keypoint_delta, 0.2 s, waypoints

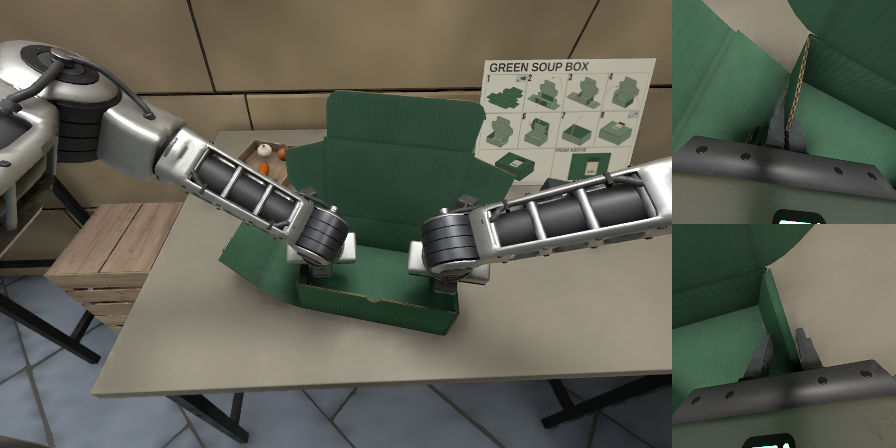R 198 438 302, 31 86 40, 93 -19 -31, 33. L -26 458 356, -3 86 51, 100 1 5, 3. Base. Head 11 46. Camera 485, 0 72 70, 100 0 0

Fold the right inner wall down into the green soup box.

R501503501513498494494500500 L497507500505498502496499501 B500500500 E500499
